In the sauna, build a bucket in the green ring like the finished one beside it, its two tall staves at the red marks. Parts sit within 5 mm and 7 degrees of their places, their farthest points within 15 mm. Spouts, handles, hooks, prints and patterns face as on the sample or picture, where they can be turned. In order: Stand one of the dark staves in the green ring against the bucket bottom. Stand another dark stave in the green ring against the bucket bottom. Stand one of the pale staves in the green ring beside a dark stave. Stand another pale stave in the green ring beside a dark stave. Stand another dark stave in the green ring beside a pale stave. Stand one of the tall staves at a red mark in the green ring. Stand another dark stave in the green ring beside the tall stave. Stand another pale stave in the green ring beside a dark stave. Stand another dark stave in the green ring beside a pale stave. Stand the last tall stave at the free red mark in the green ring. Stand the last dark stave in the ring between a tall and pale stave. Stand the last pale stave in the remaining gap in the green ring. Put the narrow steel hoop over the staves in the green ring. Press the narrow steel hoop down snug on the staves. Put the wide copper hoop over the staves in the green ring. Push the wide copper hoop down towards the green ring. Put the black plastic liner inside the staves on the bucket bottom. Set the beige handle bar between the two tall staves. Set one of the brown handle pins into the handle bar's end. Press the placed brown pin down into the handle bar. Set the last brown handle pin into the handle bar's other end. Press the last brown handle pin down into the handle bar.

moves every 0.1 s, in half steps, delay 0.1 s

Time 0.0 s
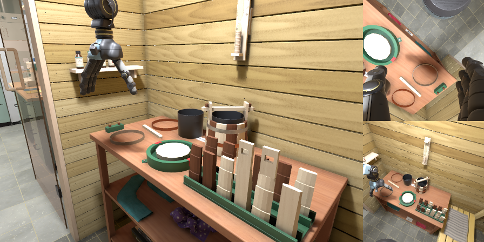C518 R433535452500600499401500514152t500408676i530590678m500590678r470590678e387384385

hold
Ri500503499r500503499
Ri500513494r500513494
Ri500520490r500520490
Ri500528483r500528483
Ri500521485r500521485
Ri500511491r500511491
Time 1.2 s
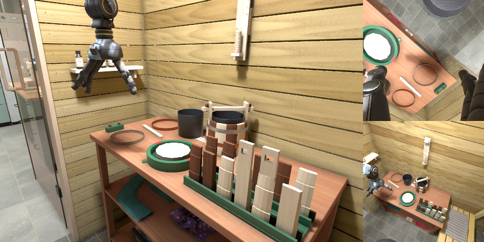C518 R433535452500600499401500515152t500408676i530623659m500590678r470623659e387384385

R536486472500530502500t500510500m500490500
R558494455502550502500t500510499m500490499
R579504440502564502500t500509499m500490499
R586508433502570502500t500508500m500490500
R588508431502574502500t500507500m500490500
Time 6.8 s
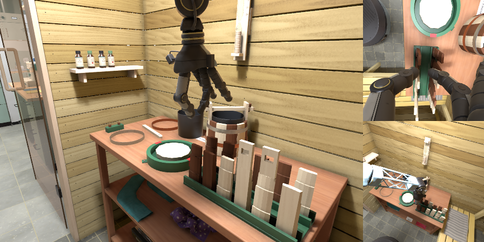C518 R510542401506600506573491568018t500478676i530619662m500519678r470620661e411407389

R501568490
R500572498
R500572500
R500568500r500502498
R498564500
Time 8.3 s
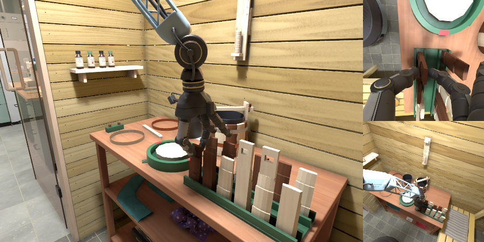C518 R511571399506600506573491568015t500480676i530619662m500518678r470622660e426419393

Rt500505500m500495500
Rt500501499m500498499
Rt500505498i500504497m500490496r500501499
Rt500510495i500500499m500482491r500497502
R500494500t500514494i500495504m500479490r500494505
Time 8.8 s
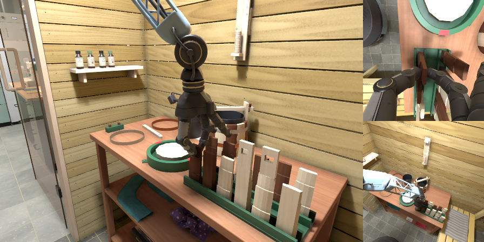C518 R511571399506600506573491568007t500483676i530620661m500514678r470620661e426419393

R500478500i500492506r500493505e485494504
R497458504i500492506r500495504
R486442512i500492505r500496503
R473438525i500492505r500499501
R454456542i500492505
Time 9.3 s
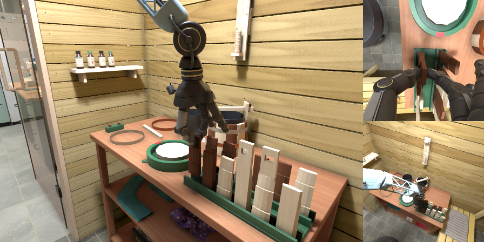C518 R509562400507600506573491568005t500484675i530609669m500513677r470609670e421415393

R438478560i500492505r500499500
R430492569
R426498569i500496502r500498501
R426500569r500494503
R426500569
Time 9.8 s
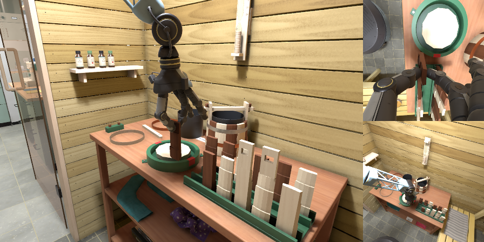C518 R493557416507600506573491568005t500484675i530600674m500513677r470607671e407409396

R428500569i500498501r500494503
R435504562i500497501r500495503
R454512544502500500500r500495502
R475518523e488506517
R491512507i500498501e496506512
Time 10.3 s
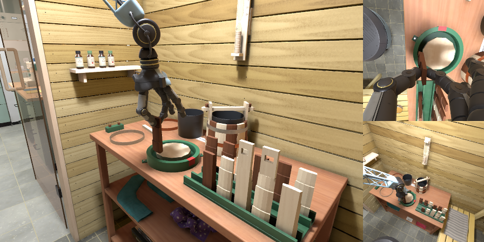C518 R477559430507600506573491567005t500484675i530596676m500513677r470597675e396407401

R497504504r500498501e499502504
Re502500498
hold
R502502500
R502506498498500502500
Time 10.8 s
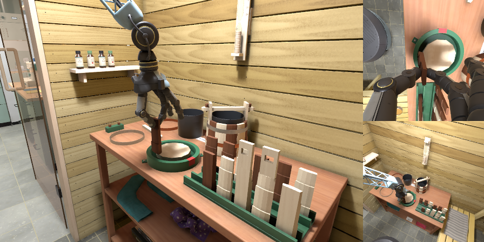C518 R477560431507600507573491567005t500484675i530595677m500513677r470595676e396408402

R502508498498502502500
R502510500498502502500
R500510500498502502500
R502512500
R502512500
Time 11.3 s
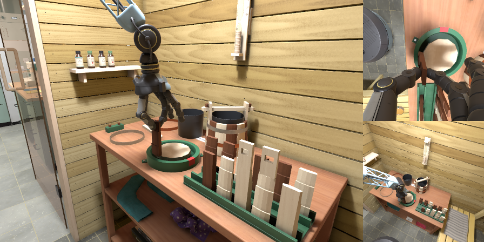C518 R477562431505600504574493567005t500484675i530595677m500513677r470595676e397410405

R502510500
R502510500
R502510502
R500512500
R500510500
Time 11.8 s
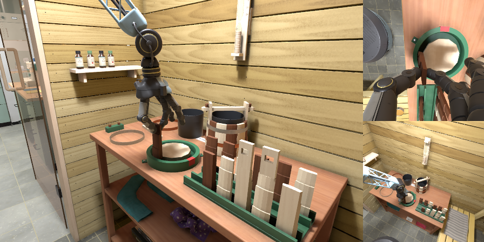C518 R478565431505600504574493567005t500484675i530595677m500513677r470595676e399411406

R500510500
R500510502
R498512500
R498512500
R500512500
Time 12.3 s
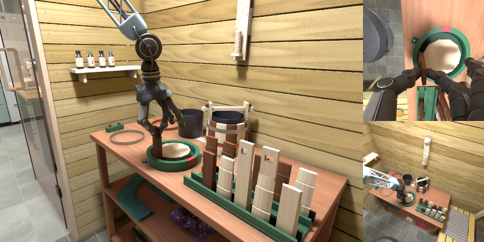C518 R478568431505600504574493567005t500484675i530595677m500513677r470595676e400413407

R500510500
R500510498
hold
hold
hold
Rt500509497m500487495
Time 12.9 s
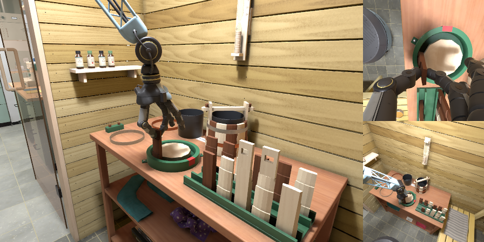C518 R478570431505600505574493567006t500484675i530595677m500513677r470595676e401414407

Rt500502499m500497499
Rt500499500m500501500
hold
Rt500499500
Rt500499500m500500499
Rt500496500m500502500
Rm500503500
hold
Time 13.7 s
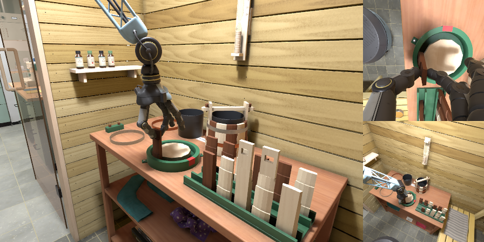C518 R478570431505600504574493567012t500481675i530595677m500516677r470595676e401414408

Ri500515492m500502500r500515492
R500494500i500522487r500517491
R500476500i500522486m500501500r500520487
R504456497i500515489r500515489
R516438484i500510492r500512490
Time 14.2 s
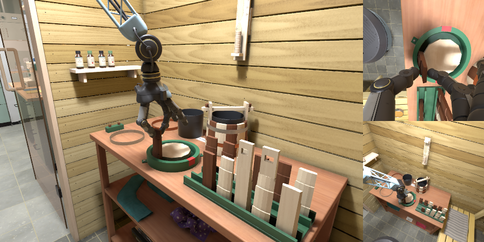C518 R478567431505600504574493567016t500479675i530616664m500519678r470614666e400413407

R530434468r500508494
R549450446r500505496
R562472431t500499500i500502498
R568492424500500498500
R571498423r500502498
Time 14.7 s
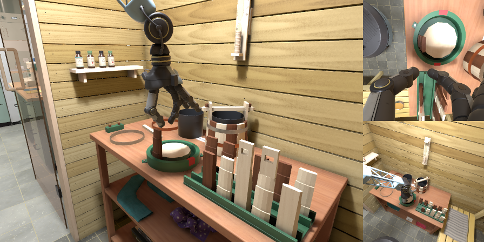C518 R489555419505600505574493567017t500479675i530624657m500519678r470623659e401408399

R571502423e552512477
R573502423502500498500e552514477
R571504421
R571502421
R569508422500498498500
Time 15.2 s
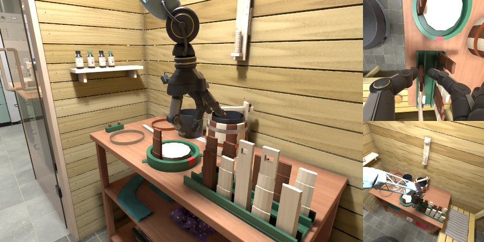C518 R507556399506600506574491567017t500478675i530625657m500519678r470622659e414410392

R563514434
R540524455
R519530478500500498500
R507520495
hold
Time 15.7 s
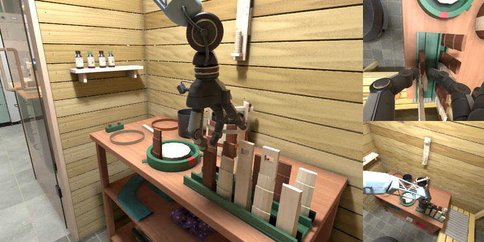C518 R519561387507600507573490567017t500478675i530625657m500519678r470622659e426416386

hold
hold
R500518500
R502536498500502500500
R502548498
R502542500
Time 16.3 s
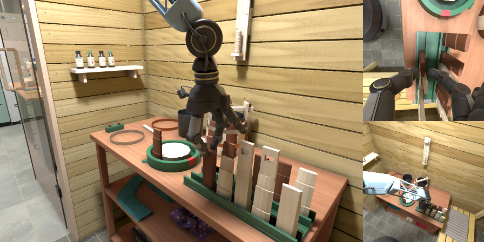C518 R519565387507600506574490567017t500478675i530625657m500519678r470622659e429418387

R498526500
hold
hold
R500498500
Rt500501500m500499500r500502498
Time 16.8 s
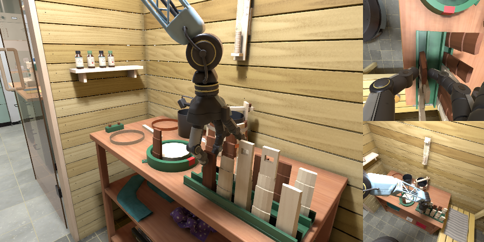C518 R519571387507600506574490567017t500478675i530625657m500519678r470622659e432420387

Rt500504500m500496500
hold
Rt500504500m500496500r500503497
Rt500504500m500496500
Rt500504500m500496500
Rt500501500m500497499
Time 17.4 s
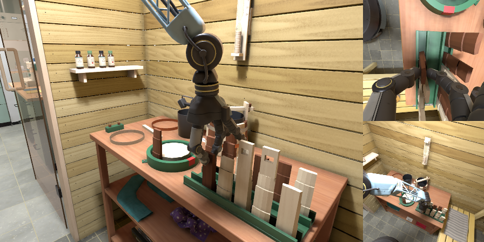C518 R519571387507600506574490567009t500483676i530625657m500515678r470621660e432420387

Rt500506497i500495505m500489495r500501499
Rt500511495i500493506m500481491r500497503
Rt500513494i500493506m500480490r500493505
R500496500t500513495i500490508m500480491r500492506
R500476500i500493505r500492506
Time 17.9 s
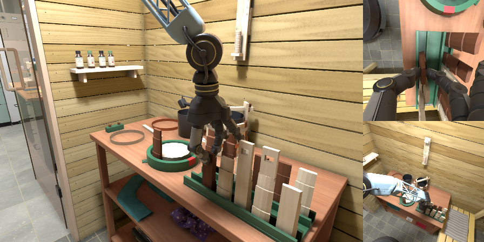C518 R519571387507600506574490567005t500484675i530615665m500513677r470615665e432420387

R497454504500498500500i500495503r500492505
R489438523500490500500r500494504
R480438548500482500500e457470508
R470458577500470500500i500503498r500495503e457478517
R461482594500462500500
